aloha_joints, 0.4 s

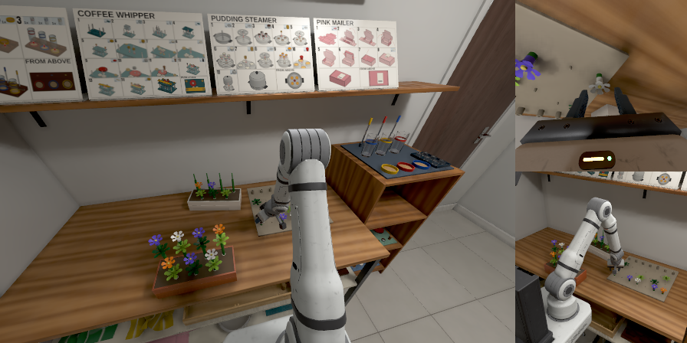R joints 9 36 122 95 18 -131, 592 -15 64, 43 24 -87, -50 87 0, 49. Torso joints 536. Base. Camera 10 131 765, 81 -18 -56, -21 -98 0
[0.157, 0.632, 2.122, 1.664, 0.312, -2.279, 0.45, 0.536, 0.000, 0.000, 0.000]

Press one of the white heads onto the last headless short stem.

[0.154, 0.681, 2.106, 1.782, 0.317, -2.399, 0.45, 0.536, 0.000, 0.000, 0.000]
